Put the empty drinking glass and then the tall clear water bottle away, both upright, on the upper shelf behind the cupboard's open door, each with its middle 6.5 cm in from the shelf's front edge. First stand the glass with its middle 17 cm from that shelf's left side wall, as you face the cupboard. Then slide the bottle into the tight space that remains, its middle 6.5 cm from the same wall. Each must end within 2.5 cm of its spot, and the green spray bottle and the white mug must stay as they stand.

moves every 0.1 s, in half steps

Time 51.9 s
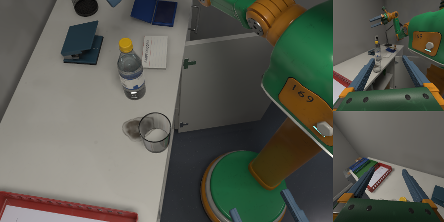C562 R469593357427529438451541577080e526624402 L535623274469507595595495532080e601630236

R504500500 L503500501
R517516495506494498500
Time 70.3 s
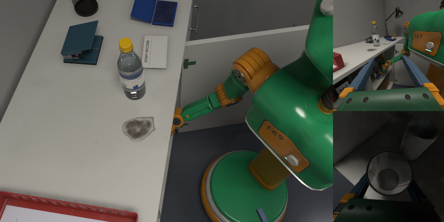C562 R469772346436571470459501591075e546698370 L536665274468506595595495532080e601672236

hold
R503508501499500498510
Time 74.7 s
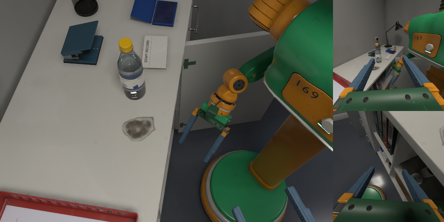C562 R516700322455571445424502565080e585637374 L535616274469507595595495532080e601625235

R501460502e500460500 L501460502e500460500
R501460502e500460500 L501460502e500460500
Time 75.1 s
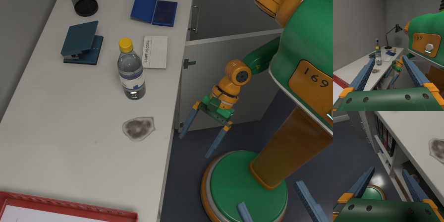C562 R516692322455571445424502565080e585628374 L535608274469507595595495532080e601616235

R501462502e500460500 L502460504e500460500
R500460500e500460500 L503458501e500460500
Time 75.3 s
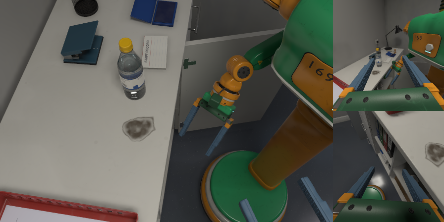C562 R516687322455571445424502565080e585624374 L535604274469507595595495532080e601612235

R500458500e500460500 L503458501e500460500
R501460502e500460500 L501462502e500460500
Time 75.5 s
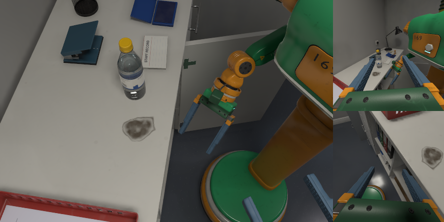C562 R516683322455571445424502565080e585619374 L535599274469507595595495532080e601608235

R501462502e500460500 L501462502e500460500
R501462502e498460501 L501460502e500460500
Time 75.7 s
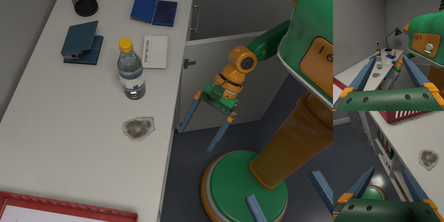C562 R516677322455571445424502565080e585615374 L535594274469507595595495532080e601603235

R501462502e498460501 L502460504e500460500
R501464502e498460501 L502466504e501462502
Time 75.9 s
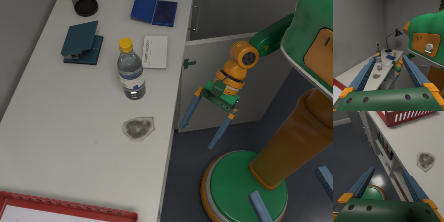C562 R516674322455571445424502565080e584610374 L535591274469507595595495532080e601599235

R501472502e496464502 L501472502e501466502
R501482502e496476502 L501480502e500476500
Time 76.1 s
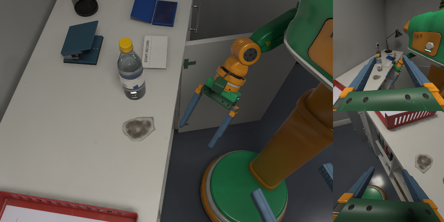C562 R516671322455571445424502565080e584607374 L535587274469506595595495532080e601595236

R501488502e500486500 L501488502e500486500
hold
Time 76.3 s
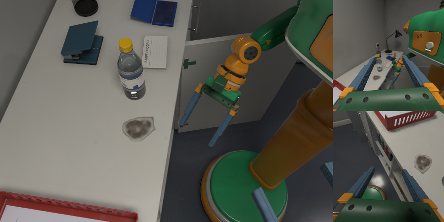C562 R516670322455571445424502565080e584605374 L535586274469507595595495532080e601593236

R501498502
hold
hold
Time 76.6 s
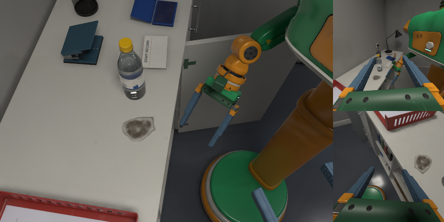C562 R516670322455571445424502565080e584605374 L535586274469507595595495532080e601593236

R471484523499508503500
R440468548497518503500
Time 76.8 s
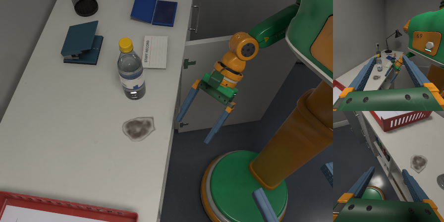C562 R512667325452570447427502568080e583605375 L535586274469507595595495532080e601593236

R426460565496526506500
R424458572496532506500
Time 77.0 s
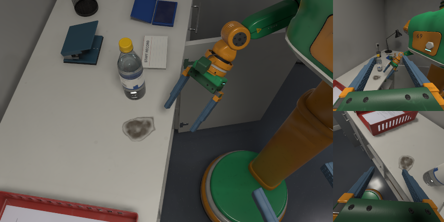C562 R504663333446569451434502575080e582606376 L535586274469507595595495532080e601593236

R439456576498536505500
R459454581499536503500
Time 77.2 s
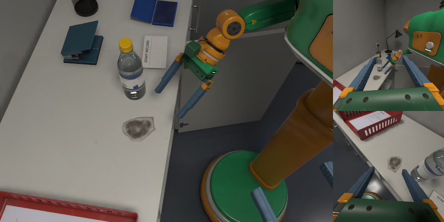C562 R499660339441568456441502581080e581606376 L535586274469507595595495532080e601593236

R476446586502532499500
R486438589504526498500
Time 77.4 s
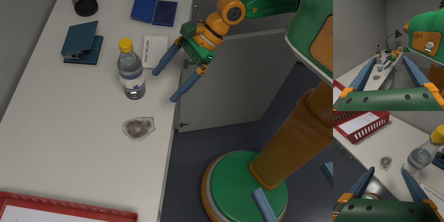C562 R496652350437569465453502588080e583605377 L535586274469506595595495532080e601593236

R482432589503518497500
R471432580503510497500e475494543
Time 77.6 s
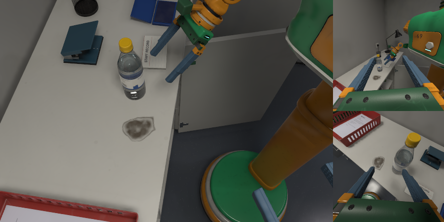C562 R493645360436570468458502591080e582602382 L535586274469506595595495532080e601593236

R467436569504506498500e463504536
R467446555502504499500e462508527 L499500503
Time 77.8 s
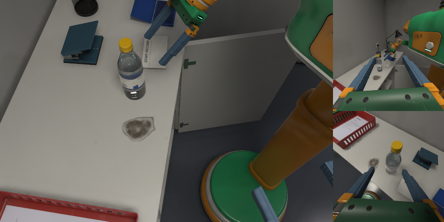C562 R490638367437572470459502591080e578602386 L535586274469507595595495532080e601593236

R479466531e474508516
hold
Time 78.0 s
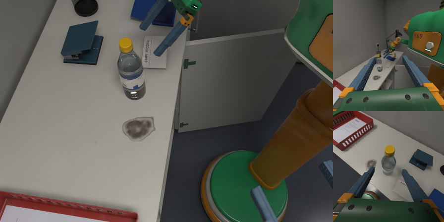C562 R488636369437572470459502591080e575603388 L535586275469507595595495532080e601593236

R501498502
hold
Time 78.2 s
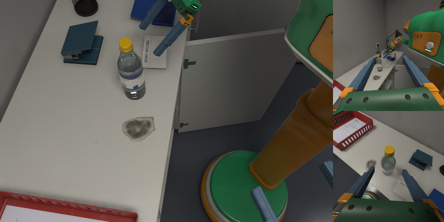C562 R488636369437572470459502591080e575603388 L535586274469507595595495532080e601593236

hold
hold
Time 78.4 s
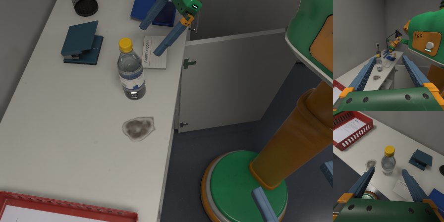C562 R488636369437572470459502591080e575603388 L535586274469507595595495532080e601593236

R484524494
R470546485
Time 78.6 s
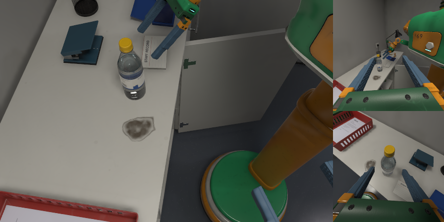C562 R485639368437571470459502591080e574605387 L535586274469507595595495532080e601593236

R464550483
R465546485
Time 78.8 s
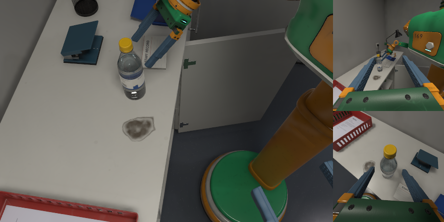C562 R482644366437571470459502591080e570608386 L535586274468507595595495532080e601593236

R468544487
R471538489
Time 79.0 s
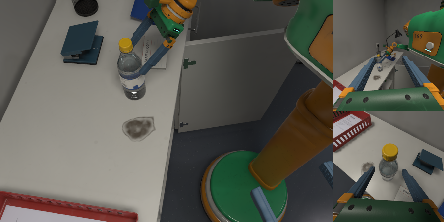C562 R479649364437571470459502591080e567610384 L535586274468507595595495532080e601593236

R471536489
R473536488
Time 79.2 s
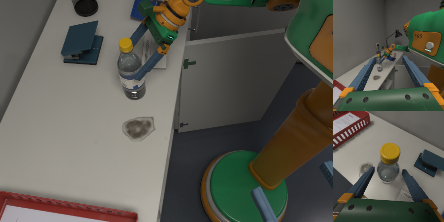C562 R474654363437571470459502591080e563612383 L535586274468507595595495532080e601593236

R473534488
R476528491
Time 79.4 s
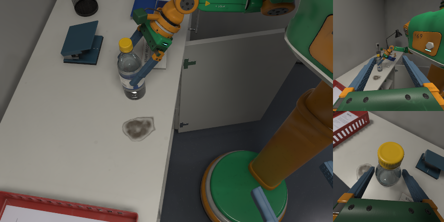C562 R471658361437571470459502591080e560614381 L535586274468507595595495532080e601593236

R487516495
R497504499
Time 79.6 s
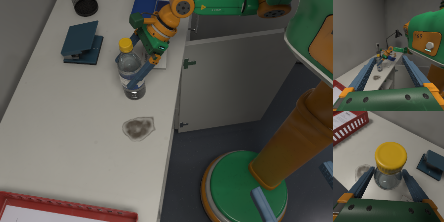C562 R470659360437571470459502591080e558615381 L535586274469507595595495532080e601593236

hold
R503498501500500500496
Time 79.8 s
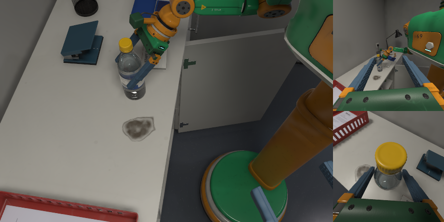C562 R470659361437571470459502591080e558615381 L535586274469507595595495532080e601593236

hold
R501500502500500500496
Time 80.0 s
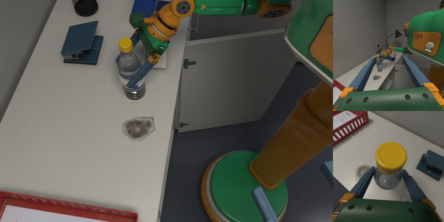C562 R470659361437572470459502591073e558615381 L535586274469507595595495532080e601593236

hold
R502498499500500500496
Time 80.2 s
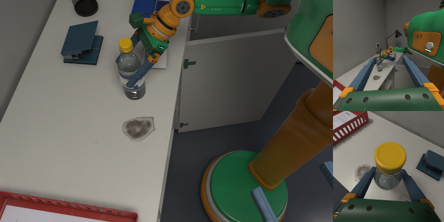C562 R470659361437572470459502591069e558615381 L535586274469507595595495532080e601593236

R502498499
R503500501500500500496
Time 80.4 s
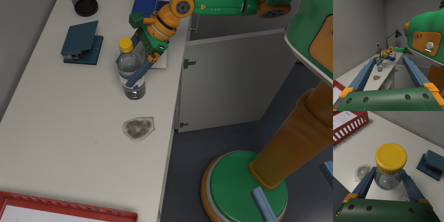C562 R470659360437572470459502591065e558615381 L535586274469507595595495532080e601593236

hold
R501500502501500502496
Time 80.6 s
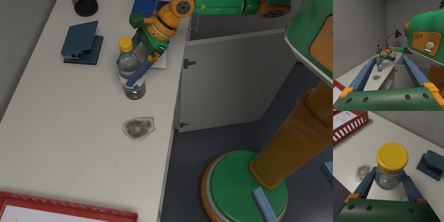C562 R470659360437572470459502591063e558615381 L535586274469507595595495532080e601593236

hold
R501500502500500500496
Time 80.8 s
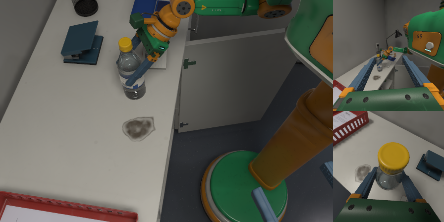C562 R470659360437571471459501591061e558615381 L535586274469507595595495532080e601593236

hold
R501500502500500500496
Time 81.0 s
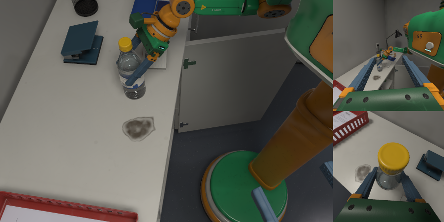C562 R470659360437572470459501591060e558615381 L535586274469507595595495532080e601593236

hold
R503500501500500500496
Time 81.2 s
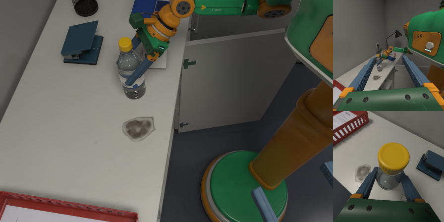C562 R470659360437572470459501591059e558615381 L535586274469507595595495532080e601593236

hold
R501500502500500500506
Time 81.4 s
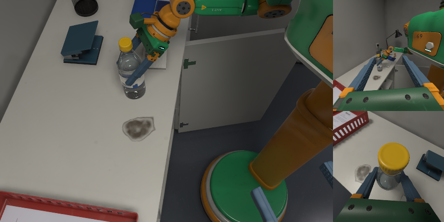C562 R470659360437572471459501591058e558615381 L535586274469507595595495532080e601593236

R503496501
R508478499500498500506
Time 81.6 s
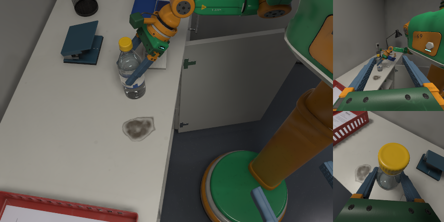C562 R470658360437572470459501591058e558615381 L535586274469507595595495532080e601593236

R519456489500496500500
R546458471500486500500
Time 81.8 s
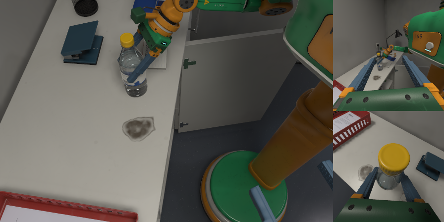C562 R473653359438572469457501590058e560614382 L534586275469507595595495532080e601593236

R573470453498476501500
R586486437498470501500
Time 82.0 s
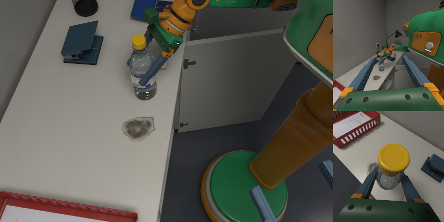C562 R481651353441572463448501586058e565612383 L535586275469507595595495532080e601593236

R590498426500466500500
R586500422500466500500
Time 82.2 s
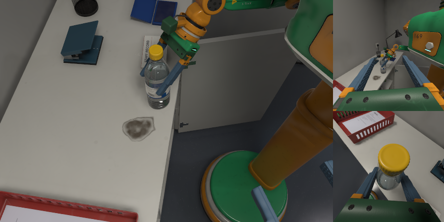C562 R491651345445572457438500579058e571610382 L535586274469507595595495532080e601593236

R583498419499466498500
R580504418499466498506
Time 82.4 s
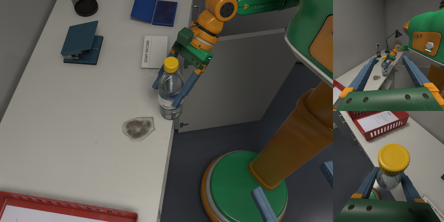C562 R497651339449572452432501573058e576608381 L535586274469507595595495532080e601593236

R581514421497468499500
R577540441497472499500
